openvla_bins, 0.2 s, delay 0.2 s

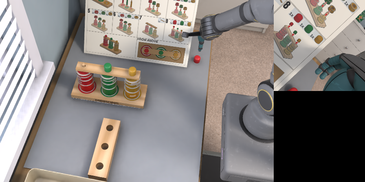R 241 -182 1295, -2 57 82, 21 -80 56, 48, tips 13 9 104, 20 69 105, 5 70 105. Base. Camera 1848, 2 -56 -83

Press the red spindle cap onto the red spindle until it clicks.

128 133 136 128 134 136 152 128 128 128 128 128 128 128 128 128 128 128 128
